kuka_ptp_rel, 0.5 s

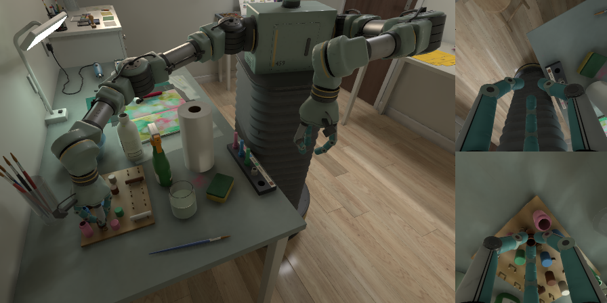R joints 74 64 -86 44 -115 86 -75, 485 -676 42, 6 -8 -99, -86 -50 -2, 12, tips 0 -14 146, 12 7 146, -12 6 145. L joints 104 0 -98 79 -107 103 -27, 485 -83 218, -1 0 -100, 30 -96 0, 28, tips 0 22 147, 19 -11 147, -19 -11 146. Torso joints 324. Base. Camera 970 -395 648, -75 14 -64, 18 98 0

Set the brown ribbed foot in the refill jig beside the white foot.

R: PTP_REL {A1 5.11, A2 2.30, A3 -1.76, A4 9.37, A5 -3.74, A6 4.87, A7 0.99}
R: GRIP(0.0)
L: PTP_REL {A1 2.74, A2 1.40, A3 0.70, A4 0.59, A5 1.52, A6 1.92, A7 -1.66}
L: GRIP(28.2)
